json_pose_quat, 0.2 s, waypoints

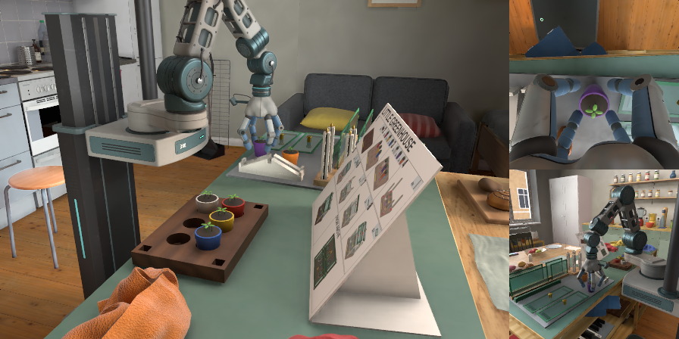R 331 213 851, 0 0 -100, 67 75 0, 70, tips 0 -44 157, 44 0 157, 0 44 158, -44 0 158. Base. Camera 795 -989 1234, -35 87 -35, 93 38 1
{"arm": {"position": [0.331, 0.213, 0.851], "rotation": [0.001, 0.356, 0.934, 0.001], "gripper": 0.070, "thumb": [0.000, -0.044, 0.157], "index": [0.044, 0.000, 0.157], "middle": [0.000, 0.044, 0.158], "ring": [-0.044, 0.000, 0.158]}, "base": [0.000, 0.000, 0.000]}

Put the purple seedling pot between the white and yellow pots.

{"arm": {"position": [0.331, 0.212, 0.851], "gripper": 0.060, "thumb": [0.000, -0.039, 0.157], "index": [0.040, 0.000, 0.157], "middle": [0.000, 0.040, 0.158], "ring": [-0.039, 0.000, 0.158]}}
